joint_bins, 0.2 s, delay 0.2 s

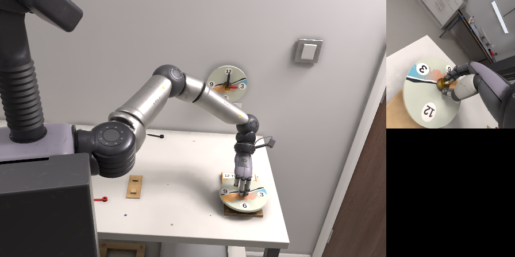R joints 107 31 -60 80 26 -70 121, 181 -550 58, 0 0 -100, -93 37 1, 15, tips 8 25 104, 20 53 105, 6 52 105, -8 36 47. Torso joints 783. Base. Camera -613 -147 830, 81 -23 -54, -24 -97 6

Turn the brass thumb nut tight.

128 129 128 127 128 128 128 1 128 128 128 128 128 128 128 128 128 128 128 128 128 128 128 128
